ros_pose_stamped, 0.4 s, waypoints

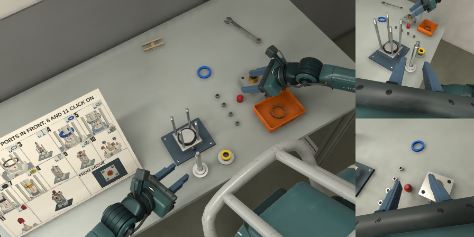R 536 -265 80, 62 43 -66, 57 -82 0, 57. L 361 78 144, 31 -82 -47, -94 -35 0, 35. Base. Camera 43 138 1019, 46 -14 -88, -47 -88 -11
right_pose: {position: {x: 0.5362, y: -0.2648, z: 0.0798}, orientation: {x: -0.869, y: -0.271, z: -0.394, w: 0.123}}
right_gripper: {position: 0.0567}
left_pose: {position: {x: 0.3614, y: 0.0777, z: 0.1441}, orientation: {x: 0.705, y: -0.489, z: 0.423, w: 0.290}}
left_gripper: {position: 0.0352}
base: {forward: 0.0000, left: 0.0000, turn_left: 0.000}

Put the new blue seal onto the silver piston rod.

right_pose: {position: {x: 0.6747, y: -0.2097, z: 0.0514}, orientation: {x: -0.863, y: -0.315, z: -0.371, w: 0.135}}
left_pose: {position: {x: 0.3613, y: 0.0775, z: 0.1441}, orientation: {x: 0.705, y: -0.490, z: 0.423, w: 0.290}}
base: {forward: 0.0000, left: 0.0001, turn_left: 0.000}
